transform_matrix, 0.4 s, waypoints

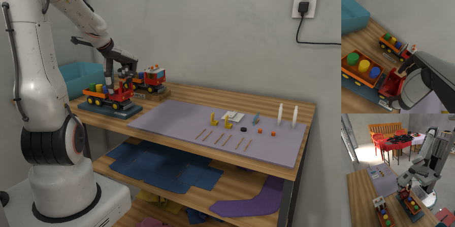R 535 234 116, 1 0 -100, 100 5 1, 58, tips 21 12 177, 21 121 178, 9 61 96, -14 58 85, -31 57 76. Base. Camera -258 -545 465, 76 51 -40, 55 -84 -3
matrix: -0.046 0.999 0.010 0.535 0.999 0.046 0.003 0.234 0.002 0.010 -1.000 0.116; gripper: 0.058; thumb: 0.021 0.012 0.177; index: 0.021 0.121 0.178; middle: 0.009 0.061 0.096; ring: -0.014 0.058 0.085; little: -0.031 0.057 0.076
base: 0.000 0.000 0.000

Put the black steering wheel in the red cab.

matrix: -0.005 1.000 0.012 0.539 1.000 0.005 0.002 0.206 0.002 0.012 -1.000 0.158; thumb: 0.021 0.011 0.177; middle: 0.009 0.062 0.105; ring: -0.014 0.058 0.090; little: -0.030 0.056 0.082
